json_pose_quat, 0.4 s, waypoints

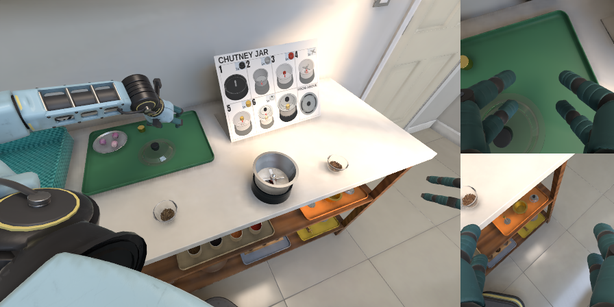R 539 -250 191, 63 11 -77, 17 -99 0, 112, tips 19 -66 131, 19 66 131, -19 66 131, -19 -66 131. L 467 513 107, 49 31 -81, 54 -84 0, 43, tips 19 30 131, 19 -30 131, -19 -29 131, -19 29 131. Base. Head 32 48. Camera 119 43 546, 56 36 -74, 54 -84 0
{"right": {"position": [0.539, -0.250, 0.191], "rotation": [0.029, -0.936, -0.080, -0.340], "gripper": 0.112, "thumb": [0.019, -0.066, 0.131], "index": [0.019, 0.066, 0.131], "middle": [-0.019, 0.066, 0.131], "ring": [-0.019, -0.066, 0.131]}, "left": {"position": [0.467, 0.513, 0.107], "rotation": [0.084, -0.913, -0.270, -0.293], "gripper": 0.043, "thumb": [0.019, 0.030, 0.131], "index": [0.019, -0.030, 0.131], "middle": [-0.019, -0.029, 0.131], "ring": [-0.019, 0.029, 0.131]}, "base": [0.000, 0.000, 0.000], "head": [0.566, 0.838]}

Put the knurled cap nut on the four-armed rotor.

{"left": {"position": [0.454, 0.676, 0.081], "rotation": [0.127, -0.871, -0.381, -0.284], "gripper": 0.042, "middle": [-0.019, -0.030, 0.131]}, "head": [0.563, 0.836]}
